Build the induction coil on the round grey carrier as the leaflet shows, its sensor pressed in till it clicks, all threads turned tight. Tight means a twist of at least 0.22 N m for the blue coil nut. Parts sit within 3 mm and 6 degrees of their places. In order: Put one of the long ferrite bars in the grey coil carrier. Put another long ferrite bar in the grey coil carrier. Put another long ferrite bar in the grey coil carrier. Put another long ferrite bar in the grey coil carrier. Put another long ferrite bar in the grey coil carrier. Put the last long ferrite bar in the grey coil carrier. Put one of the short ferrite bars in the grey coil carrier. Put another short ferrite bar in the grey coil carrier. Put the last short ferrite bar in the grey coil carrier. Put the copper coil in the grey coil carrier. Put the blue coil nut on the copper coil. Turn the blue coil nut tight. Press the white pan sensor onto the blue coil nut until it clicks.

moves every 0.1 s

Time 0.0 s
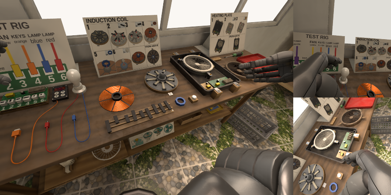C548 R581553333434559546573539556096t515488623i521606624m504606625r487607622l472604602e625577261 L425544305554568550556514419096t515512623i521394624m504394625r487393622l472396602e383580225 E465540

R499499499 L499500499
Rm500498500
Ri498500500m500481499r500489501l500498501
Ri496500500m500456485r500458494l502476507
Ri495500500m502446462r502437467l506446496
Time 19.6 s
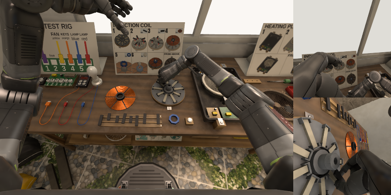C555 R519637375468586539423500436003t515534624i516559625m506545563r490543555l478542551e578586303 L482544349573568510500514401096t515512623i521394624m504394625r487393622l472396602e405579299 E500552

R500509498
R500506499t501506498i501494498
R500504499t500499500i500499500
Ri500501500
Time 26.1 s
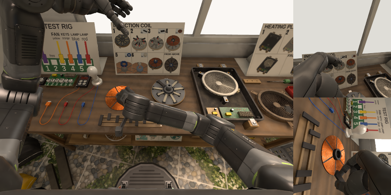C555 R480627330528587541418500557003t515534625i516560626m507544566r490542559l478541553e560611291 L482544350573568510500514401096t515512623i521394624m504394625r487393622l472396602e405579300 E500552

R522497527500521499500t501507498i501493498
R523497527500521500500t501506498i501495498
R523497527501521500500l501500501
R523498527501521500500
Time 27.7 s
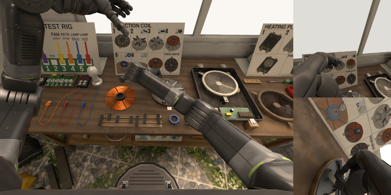C555 R511636366550586491516500599003t515534625i516560625m507544565r490542558l479541553e546600299 L482544350573568510500514401096t515512623i521394624m504394625r487393622l472396602e405579299 E500552

Rt501506499i501495499m500500499r500500499
Rm500500501r500500501l500499501
R501499499r500499501
R501500499m499500502r500499501
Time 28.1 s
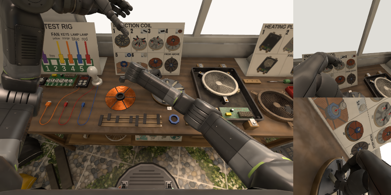C555 R511636366550586491518500598003t515535625i516561626m507544565r490542558l478541553e546600299 L482544350573568510500514401096t515512623i521394624m504394625r487393622l472396602e405579299 E500552

R501504499500499500500
R501508499500498500500e504500501
R501509499e505498502
R502507499t500504499i500495499e504497503
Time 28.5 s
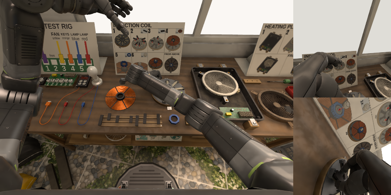C555 R511639366550586492516500599003t515535625i516561626m506544566r490541559l478540553e547600300 L482544350573568510500514401096t515512623i521394624m504394625r487393622l472396602e405579299 E500552

R501504499t500501500i500498500
R501503499t500499500i500501500
Rt500499500i500501500
Rt500498500i500502500
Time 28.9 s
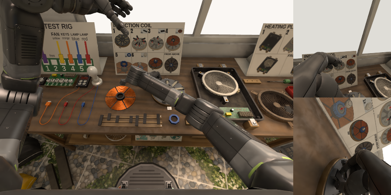C555 R511640366550586492516500599005t515533625i516562626m506544566r490541559l478540553e547600300 L482544350573568510500514401096t515512623i521394624m504394625r487393622l472396602e405579299 E500552

Rt500498500i500503500
Rt500494499i499506499m500500501r500500501l500500501
Rt500493499i499510499m500500502r500499504l500500502
Ri499509499r500499505l500500503
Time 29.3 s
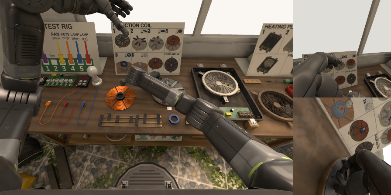C555 R511640366550586492516500599015t515526624i515569625m506544568r490541561l478540555e547600300 L482544350573568510500514401096t515512623i521394624m504394625r487393622l472396602e405579299 E500552

Ri499502500m500500502r500499505l500500503
R501497499i500498500m500500502r500500502
R501493499m500500502r500500502l500500502
R501487499i500498500m500500502l501500501
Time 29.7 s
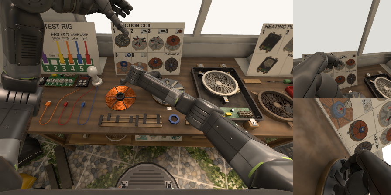C555 R511639366550586492516500599017t515525624i515570625m506544570r490540565l478540558e548600300 L482544350573568510500514401096t515512623i521394624m504394625r487393622l472396602e405579299 E500552

R499478497500495500500m500500502l501500501
R496469495500489500500t500501500m500500504l501499502
R489469489500484500500t500504500i500496500
R480474483500482500500m500500502
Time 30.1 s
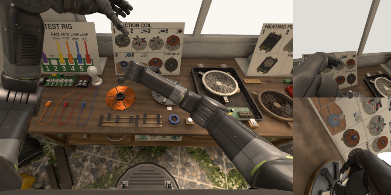C555 R509630365551586499503500600015t515526624i515568625m506544573r490540566l479539559e551598301 L482544350573568510500514401096t515512623i521394624m504394625r487393622l472396602e405579299 E500552

R473484478500480500500t500501500i500498500
R469492476500480500500t501504499i501496499l500500499
R468498475500480500500t501500500i500499500l500499500e499503498
R468500475500480500500t500501500i500499500
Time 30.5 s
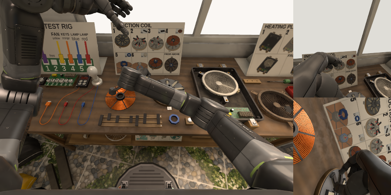C555 R495626355549586515473499596010t515529624i516565625m506544574r490540566l479539559e552599300 L482544350573568510500514401096t515512623i521394624m504394625r487393622l472396602e405579299 E500552

R469500475500480500500t500504499i500495499m500500499r500500499l500500499
R469501475499480500500t500509498i501490498m500500497r500500497l501500497
R468500475499480500500t500498500i500501500m500500501r500500501l501500500
R469501475500480500500t500496501i499504501
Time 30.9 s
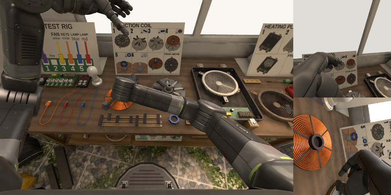C555 R482626346544586527447500585005t515532623i516561624m506544573r490540565l479539558e550601299 L482544350573568510500514401096t515512623i521394624m504394625r487393622l472396602e405579299 E500552

R468500475500480501500m500500502r500500502
R469501475500480501500l500500501
R469500475500480501500e494499500
R470501475500480500500e494497501
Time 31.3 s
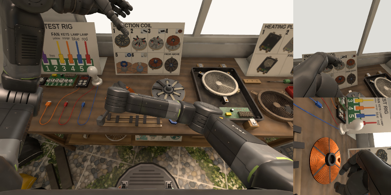C555 R471627338536586537428500570009t515530624i515563625m506544574r490540566l479539560e548602298 L482544350573568510500514401096t515512623i521394624m504394625r487393622l472396602e405579300 E500552

R469499476500480500500e494490506
R469500476500480500500e494483511
R469500476500480500500e493483511
R470501475500479501500e491490506
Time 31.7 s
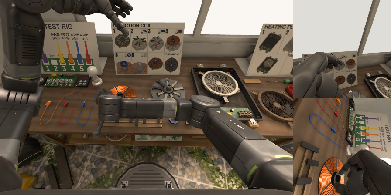C555 R456627328523585546410500544009t515529624i515563625m506544574r490540566l479539560e545596302 L482544350573568510500514401096t515512623i521394624m504394625r487393622l472396602e405579299 E500552

R470501475499480501500
R471502476499480501500
R472509478500480500500
R476517481500480500500
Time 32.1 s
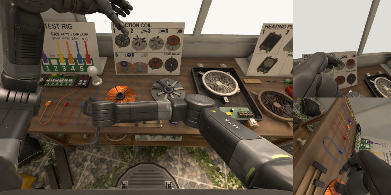C555 R444630319510586551402500518009t515529624i515563625m506544574r490540566l479539560e541595302 L482544350573568510500514401096t515512623i521394624m504394625r487393622l472396602e405578300 E500552

R485520487500482500500
R495517495500485501500
R501512499500491501500
hold
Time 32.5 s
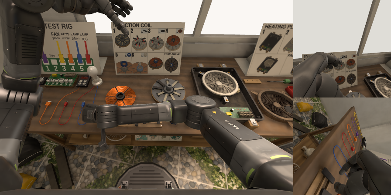C555 R441636316500586552400500500009t515529624i515563625m506544574r490540566l479539560e542597301 L482544350573568510500514401096t515512623i521394624m504394625r487393622l472396602e405578300 E500552

hold
hold
R501507499
R501515499
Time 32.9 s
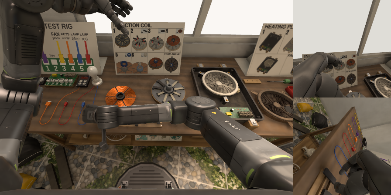C555 R441638316500586551400500501009t515529624i515563625m506544574r490540566l479539560e543597301 L482544350573568510500514401096t515512623i521394624m504394625r487393622l472396602e405579300 E500552

R501518499
R501514499t500502500i500499500
R501508499t500504500i500496500
R501503500
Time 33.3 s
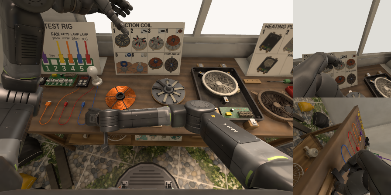C555 R441644316500586551400500501007t515531624i515562625m506544574r490540566l479539560e543600299 L482544350573568510500514401096t515512623i521394624m504394625r487393622l472396602e405579300 E500552

Rt500503500i501496500
Rt500499500i500501500
R501499499t500503499i500496499m500500499r500500499l500501499
Rt501508498i501492498m500500497r500500497l500500498
Rt501510497i502489496l501500497
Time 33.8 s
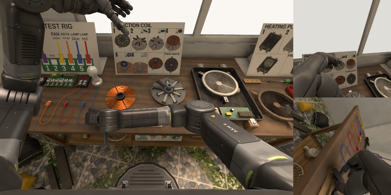C555 R441644317500586551400500501004t515533624i516560625m506544574r490540566l479539559e543600299 L482544350573568510500514401096t515512623i521394624m504394625r487393622l472396602e405579300 E500552

R501496499t501510497m500500497r500500497l501500497
R501490499t501511497m500500497r500500497
R502480500500501500500i501491497m500500497r500500497l501500498
R503471501500504500500m500500497r500500497l500500498e497487508
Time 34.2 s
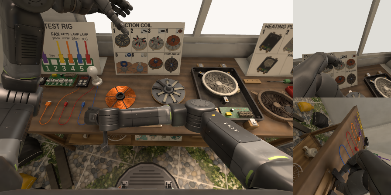C555 R441640317500586551400500501003t515534624i516559625m506544569r490540561l479539556e543599300 L482544350573568510500514401096t515512623i521394624m504394625r487393622l472396602e405579300 E500552

R511465505500507500500m500500497r500500497l500500498
R523465513500508500500
R537473521500508500500t501510497i502490497m500500497r500501498l500501498
R544485525500508500500
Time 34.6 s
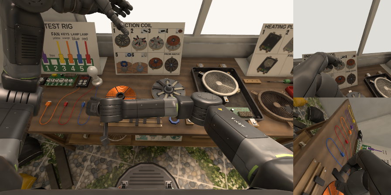C555 R449628321505586551401500511003t515534624i516559625m507544566r491540558l479539553e548594304 L482544350573568510500514401096t515512623i521394624m504394625r487393622l472396602e406579300 E500552

R548494527500508500500m500500497r500501498
R549497528500508500500
R548497528500508500500m500501498r499501499l500501499e540492500
R547498527500508499500
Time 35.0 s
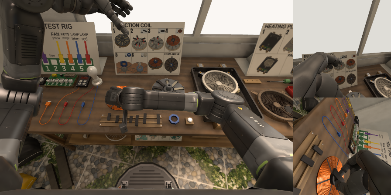C555 R468627333510586550402499521003t515534624i516559625m507544563r490541557l479540552e564592304 L482544350573568510500514401096t515512623i521394624m504394625r487393622l472396602e405579299 E500552

R548498528500508499500
R548498527500508500500r500502499l500501499
R549497528500508500500
R549498528500508500500
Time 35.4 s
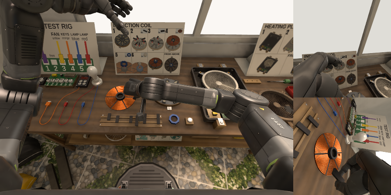C555 R487626344516586548405500532003t515534624i516559625m507545562r490543556l478542551e579590302 L482544350573568510500514401096t515512623i521394624m504394625r487393622l472396602e405579299 E500552

R549498528500508500500
R548498527500508500500
R548498528500508499500e529488490
R548498528500508499500e526487491
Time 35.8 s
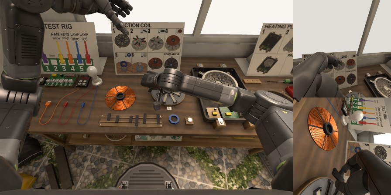C555 R506626356522586546409500542003t515534624i516559625m507545562r490543556l478542551e591586298 L482544350573568510500514401096t515512623i521394624m504394625r487393622l472396602e405579299 E500552

R548497529501508500500
R548498528501508500500
R548499528500507500500
R548501527500507500500
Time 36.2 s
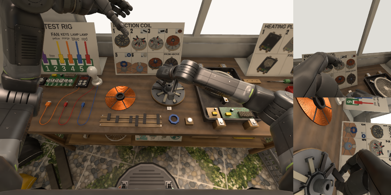C555 R525626368527586544414500551003t515534624i516559625m507545562r490543556l478542550e600582294 L482544350573568510500514401096t515512623i521394624m504394625r487393622l472396602e405579299 E500552

R542508524500508500500
R531518518501508500500
R517524510500508500500
R507522504500508500500
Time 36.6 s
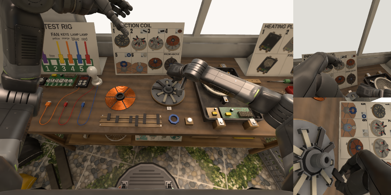C555 R538632376531586541420500560003t515534624i516559625m507545562r490543556l478542550e602584292 L482544350573568510500514401096t515512623i521394624m504394625r487393622l472396602e404579299 E500552

R500514500500506500500
hold
R500500499501501500500
R500499499
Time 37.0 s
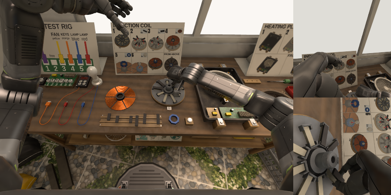C555 R539636376533586539424500565003t515534624i516559625m507545562r490543556l478542550e601586291 L482544350573568510500514401096t515512623i521394624m504394625r487393622l472396602e405579299 E500552

hold
hold
R499503499
R499508499500501500500
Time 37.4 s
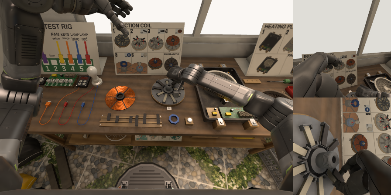C555 R538637376533586539424500565003t515534624i516559625m507545562r490543556l478542550e601587291 L482544350573568510500514401096t515512623i521394624m504394625r487393622l472396602e405579299 E500552

R499510498
R499507499t502508498i501492498
R500504499t500503499i500497499
R500503499t500499500i500501500
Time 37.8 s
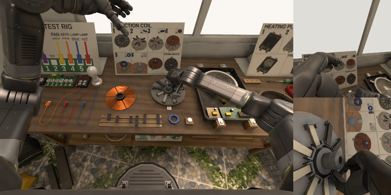C555 R538640376533586539424499565004t515533624i516560625m507545562r490543556l478542550e600589291 L482544350573568510500514401096t515512623i521394624m504394625r487393622l472396602e405579299 E500552

Rt500499500i500501500
Rt500498500i500502500
Rt500498500i500502500
Rt500494500i500506500m500500502r500499501l500499501
Ri499508500r500499502l501497503
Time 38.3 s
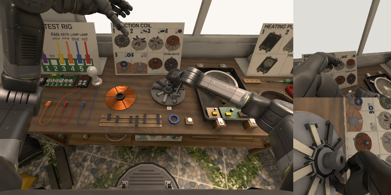C555 R538640376533586539424500565009t515530624i516562625m507545563r490543556l478542551e600589291 L482544350573568510500514401096t515512623i521394624m504394625r487393622l472396602e405579299 E500552

Ri499509500m500499507r500498506l500499504
Rt500498500i499506500m500500506r500499504l500499503
R499499499i500501500m500500506l501499505
Ri500498500m500499505r500498503l501499504
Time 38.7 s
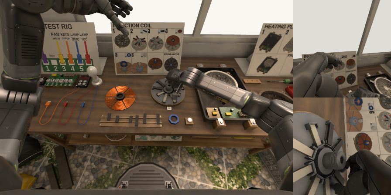C555 R538640376533586539424500565016t515526624i515571625m507545569r490541561l478540555e600589291 L482544350573568510500514401096t515512623i521394624m504394625r487393622l472396602e405579299 E500552

Rr500498503l501500504
Rt500499500m499500502r500499503
Rt500502500i500498500r500501503
Rt501506499i501495499m500500498r500501499l500500498
Rt500505499i500497499m500500497
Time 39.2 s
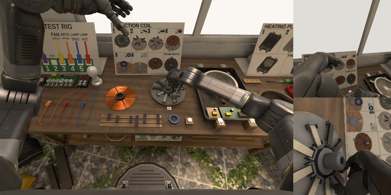C555 R538640376533586539424500565013t515528624i516567625m506544573r490540565l479539559e600589291 L482544350573568510500514401096t515512623i521394624m504394625r487393622l472396602e405579299 E500552

Ri500497500m500500497r500500497l500500497
Rt500495501i499503501m500500502r500500502l500500502
Rm500500502r500500502l500500502
R500498499t500496501m500500502r500500502
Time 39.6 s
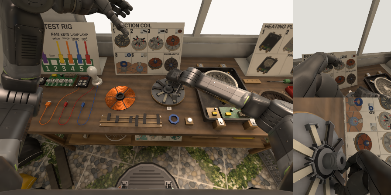C555 R538640376533586539424500565015t515526624i515569625m506543573r490540565l478539559e600589291 L482544350573568510500514401096t515512623i521394624m504394625r487393622l472396602e405579299 E500552

Rm500500502r500500501l500500501
Rr500500501
R500497499
R500492499
R500484499500499500500
R498474497500495500500
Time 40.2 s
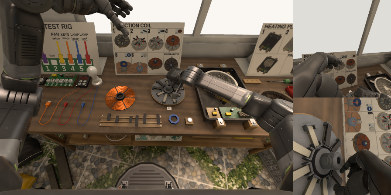C555 R538638375533586539424500565016t515525624i515569625m506543574r490540566l478539560e600588291 L482544350573568510500514401096t515512623i521394624m504394625r487393622l472396602e405579299 E500552

R494468490500492500500t500504500i500496500
R485468478500490500500t500503500i500497500
R476475465499489500500t500501500i500499500
R470487457499489500500t500501500i500499500
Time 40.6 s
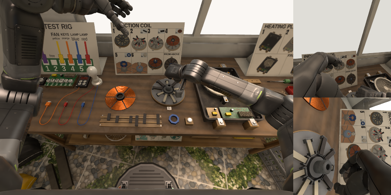C555 R533626368528586543416500555012t515528624i515566625m506543574r490540566l478539560e604583290 L482544350573568510500514401096t515512623i521394624m504394625r487393622l472396602e405579299 E500552

R468497455499489500500t500505499i500494499m500500499r500500499l501500499
R466502454499489500500t500499500i500499500m500501500r500500501l501500500
R466501453500489500500t500504499i500496499m500500499r500501500e496506500
R466502453500490500500t500499500i500501500m500500501r500500501e494507502
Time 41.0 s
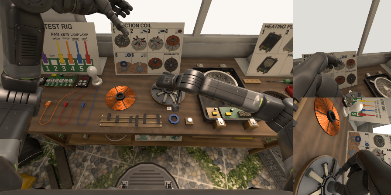C555 R520626350521586546409500542009t515530624i515564625m506544574r490540566l479539560e604585289 L482544350573568510500514401096t515512623i521394624m504394625r487393622l472396602e405579299 E500552

R467502453499490500500
R466502454499489500500
R466501453499489500500
R466503454499489500500
